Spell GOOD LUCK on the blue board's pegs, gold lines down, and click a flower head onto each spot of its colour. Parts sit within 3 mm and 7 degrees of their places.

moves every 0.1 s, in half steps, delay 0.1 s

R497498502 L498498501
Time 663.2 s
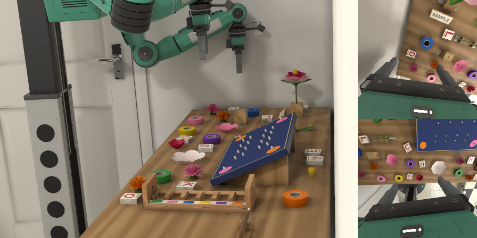C514 R514564711500600501490501400110e468520632 L551596815501600500491500400110e463574814

Le505500514
Le506504533
R500498503 L498500504e508506546
Le507504534
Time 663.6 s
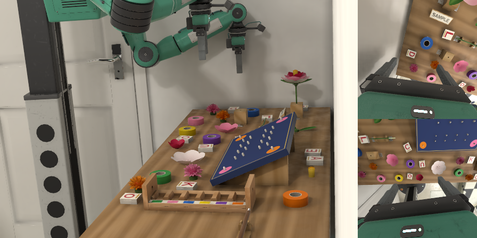C514 R514564711500600501490501400110e468520632 L551595814501600500490501400110e463574817

hold
hold
hold
B500498499
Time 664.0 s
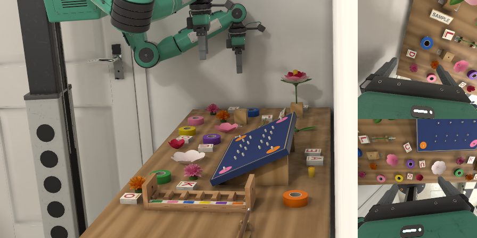C514 R514564711500600501490501400110e468520632 L551596815501600500490500400110e464575821

B501492497
B502483494
B503472490
B504462487
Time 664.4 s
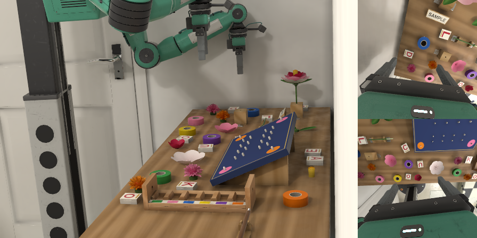C514 R513564707500600500489500401110e467520629 L552596809501600500489500401110e464575817

L497496492 B505454484
B505447481
B505440478
B506436477
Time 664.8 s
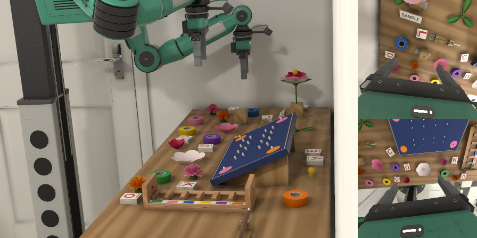C514 R510564680500600501484501401110e460520607 L553596781501600500484500401110e466575796

B506432476
B506430475
B506429475
B507430475
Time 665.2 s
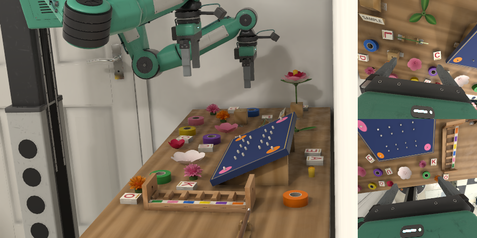C514 R502564644500600501477501403110e447520576 L552596741501600500477500403110e467575764

B506433476
B506437477
B505443479
B505449481
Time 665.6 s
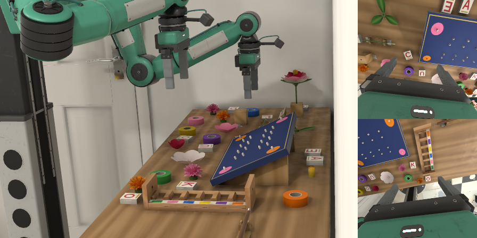C514 R492564609500600501471501404110e433520545 L549596703501600500471501404110e465575731

B504457484
B504465488
B503475491
B502485495
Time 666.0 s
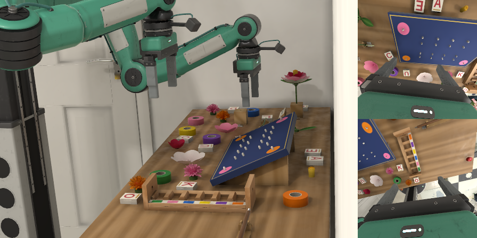C514 R485564588501600501467501406110e422520525 L546595679501600500467501406110e463575709

hold
hold
hold
hold
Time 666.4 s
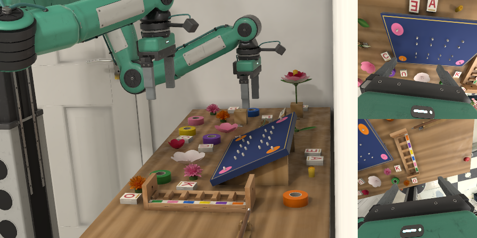C514 R484564586501600501466501406110e420520521 L546596677501600500466500406110e463575705

hold
hold
hold
hold
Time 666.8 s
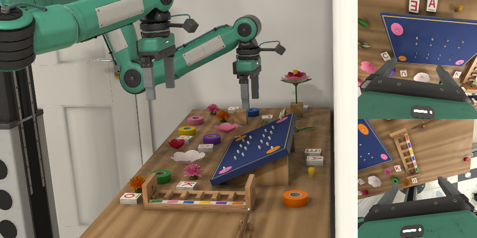C514 R484564585501600501466501406110e419520521 L545596676501600500466500406110e463575705

hold
hold
L499498506500498500500
L502500513500492497500e504502512
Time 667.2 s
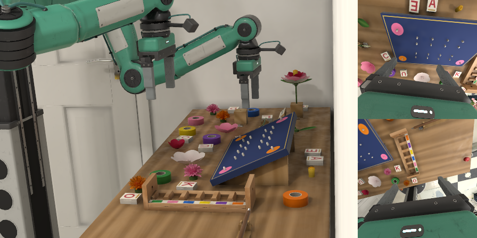C514 R484564586501600501466501406110e419520521 L546596677501600500466500406110e463575705

L507502524499484496500e505504524
L508502536498478494500e505506535
L512502548497470492500e505506545
L515500556497464490500e505506555
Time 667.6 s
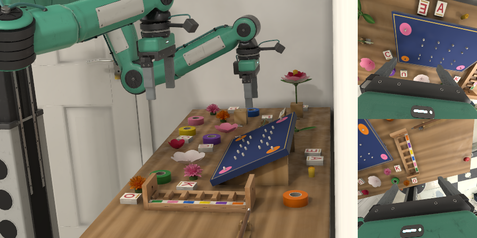C514 R484564586501600501466501406110e419520521 L547596682504600500478501402110e463576709

L517498562497458490500e505504565
L517496569496454488500e504504575
L517492576495450486500e504502585
L516490577492448486500e502498592
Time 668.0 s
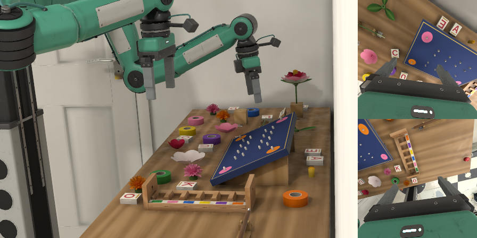C514 R484564586501600501466501406110e419520521 L550596693511599500505499400110e463577723

L514484578490446485500e501492598
L513478577488444484500e499486602
L509474575487442485500e500480603
L505470570484442487500e499472606
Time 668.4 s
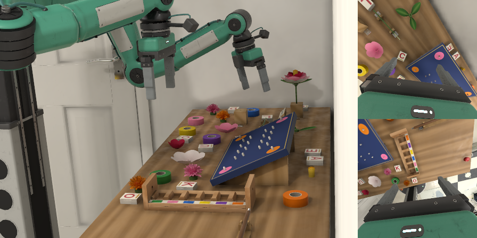C514 R484564586501600501466501406110e419520521 L554592711523597500547489413110e463576743

L502466562481444487500e498466604
L498462556481446487500e499462602
L493462549480448489500e498456597
L490460541480450492500e500450590
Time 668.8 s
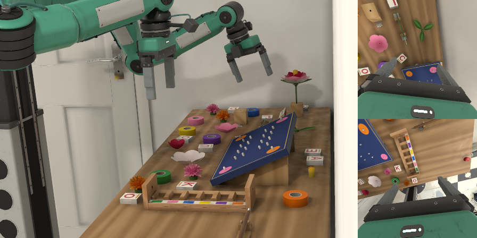C514 R484564586500600501466501406110e419520521 L554585724533594498576473440110e462569765

L487462534479454495500e500448583
L485464528478458496500e501448578
L483466522479462498500e503446569
L482470516483466500500e504448561
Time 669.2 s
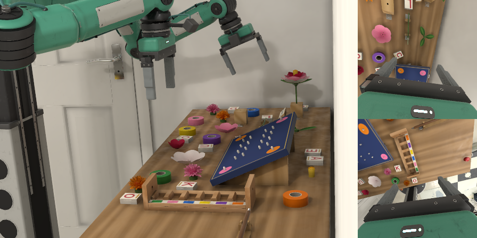C514 R484564586500600501466501406110e419520521 L552578730537593495589463473110e461559784

L481472508484470502500e504450551
L480476507484472502500e503456542
L483478504487476502500e503462535
L485486503490482503500e504468527
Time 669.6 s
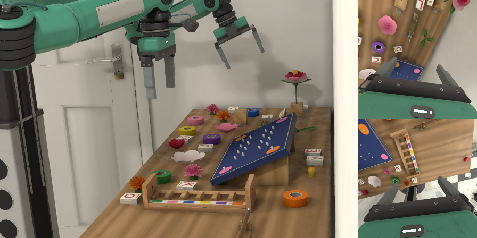C514 R484564586501600501466501406110e420520521 L548573732538592492593462497110e461548796

L488488501492488503500e504476519
L491492501496492501500e504484512
L494494502e503494505
L496496501500498500500e503498500
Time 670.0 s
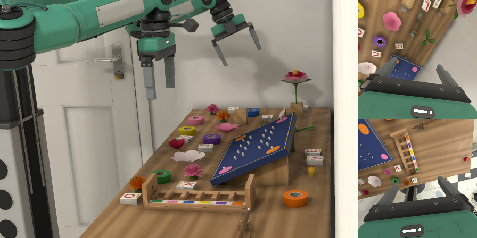C514 R484564586500600501466501406110e420520521 L547571733537592491593463507110e461543800

L497498500
hold
hold
hold
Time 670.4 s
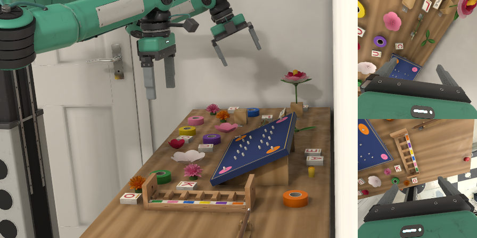C514 R484564586500600501466501406110e420520521 L546571733537593491593464507110e461542801

hold
L496496501
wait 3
R497502500 L497500500
R497512500e503514500 L497510500e503514498
R497526500e503530500 L497526500e503530498
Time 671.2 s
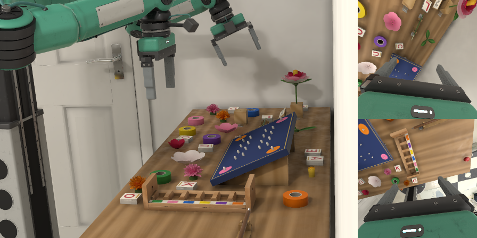C514 R484564586501600501466501406110e419520521 L546571733537593491593464507110e461542801

R497540500e501542502 L497540500e502542499
R498550501e500546503 L497550500e498546497
R497548500e501544502 L497548500e499544498
R497540500e503542500 L497540500e502544499
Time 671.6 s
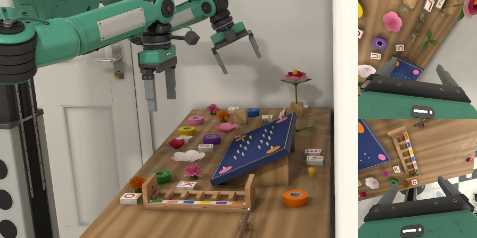C514 R484573586500600501466501406110e419527521 L546579733537593491593464507110e461550801

R497540500e503542500 L498538501e503544498
R497540500e503542500 L497538500e503544498
R497542500e501544502 L497542500e503544498
R497540500e503542500 L499538498e503544498
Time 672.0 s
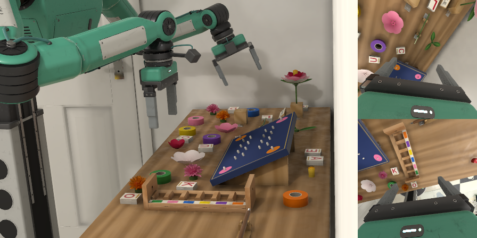C514 R484582586500600501466501406110e419536521 L546588733537593491593464507110e460559801

R498540501e503542500 L498540501e503544498
R500534500e503540500 L498534501e504542499
R497524500e504534499 L497522500e506534501
R497508500
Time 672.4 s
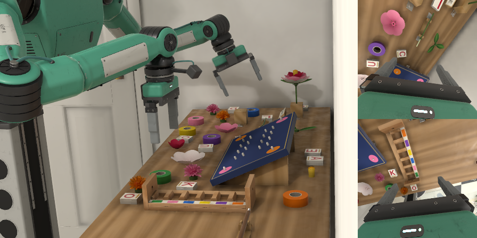C514 R484590586500600501466501406110e419545521 L546597733537593491593464507110e461568801

L497500500
hold
hold
hold
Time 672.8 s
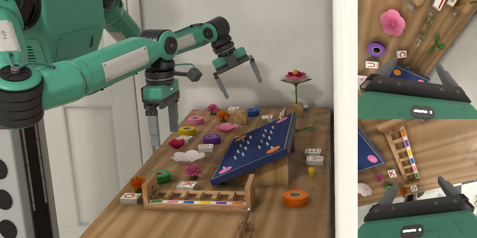C514 R484591586501600501466501406110e420547521 L546598733537592491593464507110e461570801

L504500517499498498460
L511502536497496500460
L521506564492484496460
L530510587487470492469
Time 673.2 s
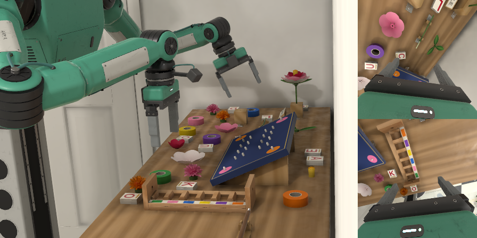C514 R484592586500600501466501406110e420547521 L547598736537592491593463509087e459569802

L539512610479454488500
L544512624474444484500e439532490
L545512630467438482500e442542477
L548512630464438481500e457546467
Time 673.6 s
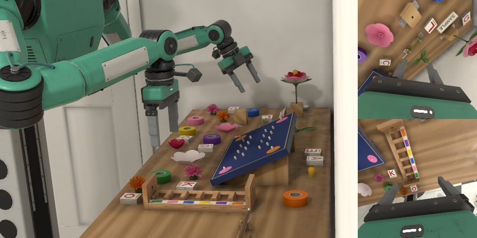C514 R484592586500600501466501406110e420547521 L556601757547588490582460541056e448572802

L548514630463440482500e474546460
L549512627462442481500e492544457
L552516625459442480500e510542456
L557522619456446482500e530536456
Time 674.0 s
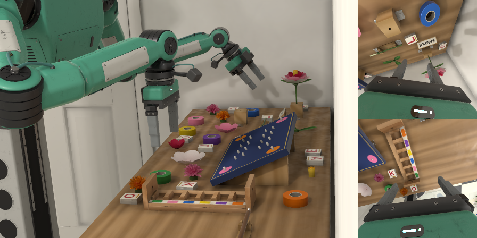C514 R484592586501600501466501406110e420547521 L566604785562578491551469580056e441581795

L561528599458454483500e546528458
L562534574465462486500e555520461
L562538546475472489500e561512464
L561540528483480493500e564504472
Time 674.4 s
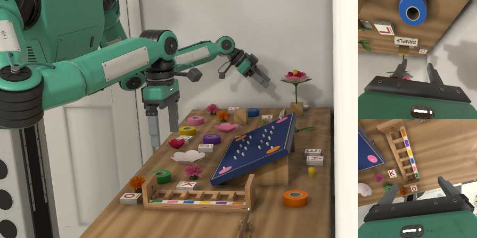C514 R484592586501600501466501406110e420547521 L579610807573568492518492598056e449587787

L561544510491490494500
L560546502
L548538495
L535524495
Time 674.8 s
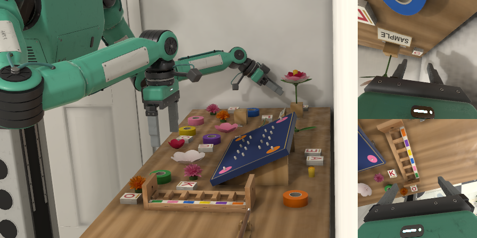C514 R484592586500600501466501406110e420547521 L591620811576564492509500600056e462587782

L517510496
L505500497500500500500
hold
hold
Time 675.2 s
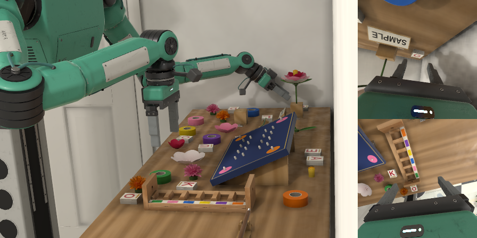C514 R484592586500600501466501406110e420547521 L596624810576564493509500600056e468586780

hold
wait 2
L498496497
hold
hold
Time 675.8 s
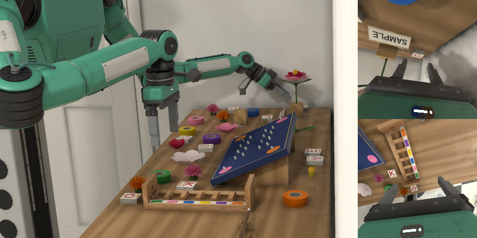C514 R484592586500600501466501406110e420547521 L597624810576564493509500600056e468586780

hold
L509506499
L520516498
L532524497
L535530497
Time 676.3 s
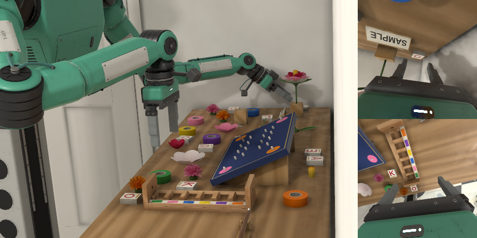C514 R484592586501600501466501406110e420547521 L599626810576564492509501600056e470586779

L535532495
L534528496
L525520494
L515512497501500502460
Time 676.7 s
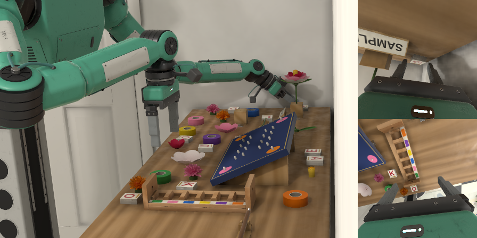C514 R484592586500600501466501406110e420547521 L607633809576564492510500600056e481582775

L504506499501500502460
L500498500502500499460
L496498498500500500490
L496496498500500500490
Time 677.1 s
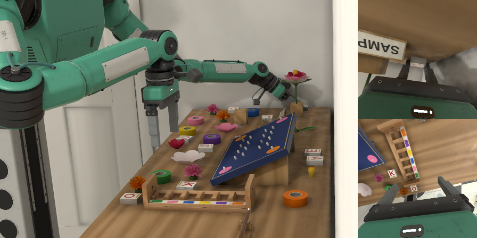C514 R484592586500600501466501406110e420547521 L609635809576565493510500600037e485580774

L487486499500500500490
L472472502
L447448505
L424426507
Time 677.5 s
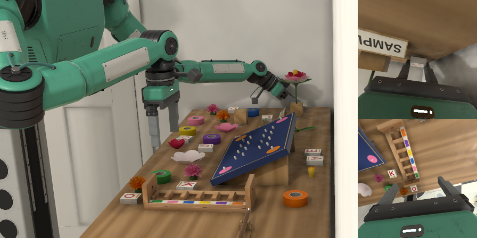C514 R484592586500600501466501406110e420547521 L607633809576565493509500600037e481582775

L409412506e394522544
L403408498e396516540
L408412470e405516521
L419424437503502500500e426530486
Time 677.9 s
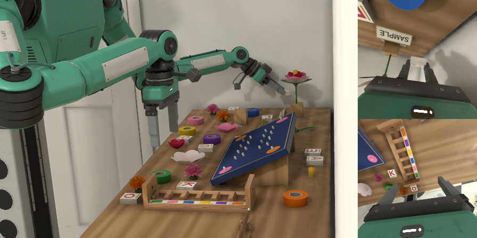C514 R484592586500600501466501406110e420547521 L589616810576565493509500600037e459587783

L435444409516514506500e454532469
L450464391531528512500e481530462
L464478388545544522500e501504494
L474488394556556527500e516474533
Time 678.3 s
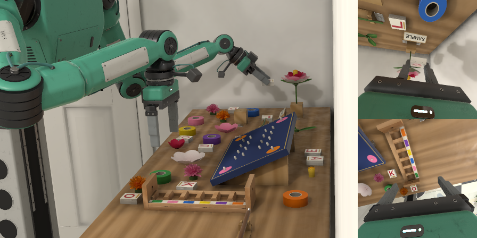C514 R484592586500600501466501406110e420547521 L575604793573569494519489598037e447593779

L478494400558566530500e529452558
L478496400554570531500e544444559
L480494399549572531500e563440554
L478494400545574532500
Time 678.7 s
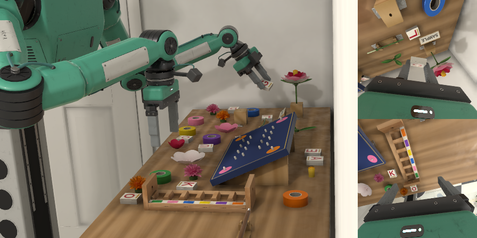C514 R484592586500600501466501406110e420547521 L570603772555583497561462569037e452586788

L478494400540578533500
L478494400536580533500e592436516
L477492401530582535500e596446498
L477492401525582536500e595466472
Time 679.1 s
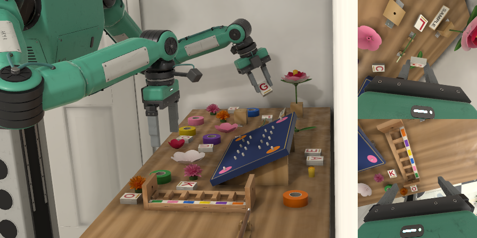C514 R484592586500600501466501406110e420547521 L566602750534594500593467514037e468574794

L478492400521584537500
L478490400515584536500
L477488399509584537500e591466448
L477488399505584538500e596440456
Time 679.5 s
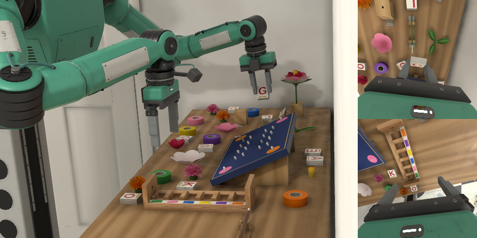C514 R484592586500600501466501406110e420547521 L561601730509600504588494453037e486569786

L478488403498584538500e594430456
L478490403493582539500e587436443
L477490401488582538500e582438432
L478490400483580539500e578442420
